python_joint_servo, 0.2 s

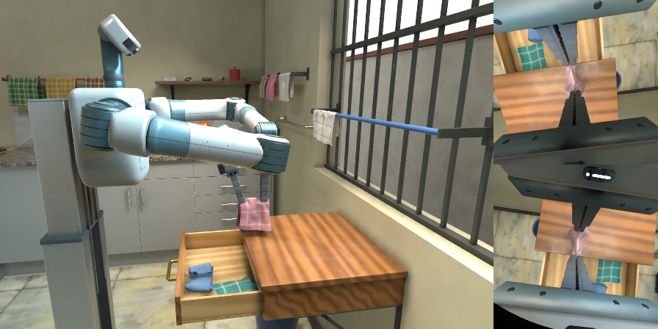R joints 79 9 -92 123 63 -100 113, 464 49 967, 29 0 -96, -1 -100 0, 3. L joints 91 23 -101 105 89 -79 -97, 551 50 966, -2 0 -100, 0 100 0, 2. Torso joints 772. Base. Camera 303 -1086 1372, 16 96 -23, 99 -16 -1
right.servo_j([1.385, 0.150, -1.608, 2.142, 1.104, -1.737, 1.971])
right.gripper.move(0.003)
left.servo_j([1.595, 0.393, -1.770, 1.837, 1.562, -1.383, -1.699])
left.gripper.move(0.002)
torso.move(0.772)
base.move(0.000, 0.000, 0.000)

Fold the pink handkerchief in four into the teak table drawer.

right.servo_j([1.418, 0.045, -1.664, 2.180, 1.112, -1.752, 2.125])
right.gripper.move(0.005)
left.servo_j([1.606, 0.469, -1.787, 2.013, 1.507, -1.373, -1.592])
left.gripper.move(0.000)
torso.move(0.771)
